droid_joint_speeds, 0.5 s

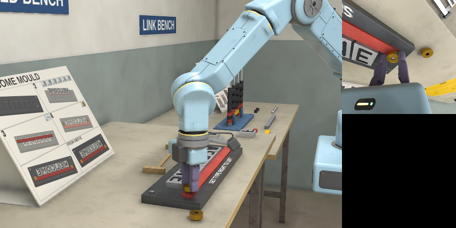R joints -60 52 -11 83 -2 54 -18, 419 479 46, 0 0 -100, -74 67 0, 25. Torso joints 524. Camera 148 1358 383, 34 -92 -19, -94 -34 0

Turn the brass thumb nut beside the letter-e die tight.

[-0.30, 0.14, -0.60, -0.08, 0.57, 0.21, 1.61, 0.77, 0.001]
